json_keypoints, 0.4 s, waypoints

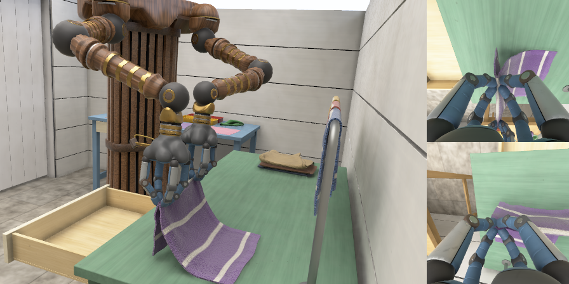R 828 -351 975, 10 -14 -98, 17 98 -12, 9, tips 0 -14 177, 11 -3 176, -2 14 176, -14 1 177. L 695 -162 975, 10 -14 -98, 17 98 -12, 13, tips 0 18 175, 12 -2 173, 1 -15 174, -14 1 174. Base. Camera 1603 -758 1343, -79 58 -22, 58 81 7
{"right": {"points": [816.0, -333.8, 1093.1, 826.0, -364.7, 976.7, 831.0, -336.3, 973.2], "thumb": [0.0, -14.4, 177.2], "index": [11.4, -3.0, 175.7], "middle": [-1.9, 14.3, 176.2], "ring": [-14.4, 1.4, 177.0]}, "left": {"points": [683.0, -144.8, 1093.5, 697.9, -145.5, 973.3, 692.0, -178.1, 977.4], "thumb": [0.0, 17.7, 175.4], "index": [12.3, -1.9, 172.9], "middle": [1.3, -15.2, 174.2], "ring": [-14.5, 0.6, 174.1]}, "base": [0.0, 0.0, 0.000]}

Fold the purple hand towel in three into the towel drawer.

{"right": {"points": [803.1, -336.9, 1133.3, 812.8, -362.7, 1016.1, 816.3, -343.1, 1013.8], "thumb": [0.0, -7.9, 173.5], "index": [2.7, 0.4, 170.8], "middle": [0.0, 4.6, 171.1], "ring": [-4.3, -0.5, 171.2]}, "left": {"points": [669.3, -147.3, 1133.5, 682.8, -154.4, 1014.1, 679.3, -174.0, 1016.5], "thumb": [0.0, 14.7, 173.9], "index": [9.7, 0.0, 171.7], "middle": [-0.2, -10.2, 171.2], "ring": [-10.1, -0.3, 171.8]}}
